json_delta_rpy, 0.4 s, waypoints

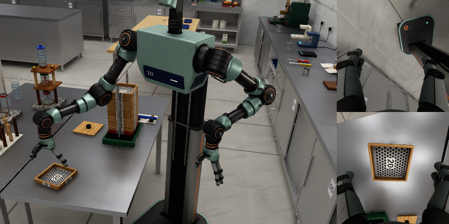R 505 -396 120, 0 0 -100, 34 -94 0, 126, tips 0 -92 134, 12 90 136, -12 90 136. L 124 281 162, 0 0 -100, -27 -96 0, 126, tips 0 75 145, 12 -74 147, -12 -74 147. Base. Camera 1225 820 1085, -73 -52 -45, -60 80 4

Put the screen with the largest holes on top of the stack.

{"right": {"position": {"x": -27.3, "y": 1.7, "z": -58.2}, "rotation": {"roll": -0.2, "pitch": -0.2, "yaw": -6.0}, "thumb": {"thumb_x": 0.0, "thumb_y": 0.0, "thumb_z": -0.2}, "index": {"index_x": 0.0, "index_y": -0.3, "index_z": -0.7}, "middle": {"middle_x": 0.0, "middle_y": 0.2, "middle_z": -0.7}}, "left": {"position": {"x": 0.1, "y": -0.2, "z": 0.0}}}
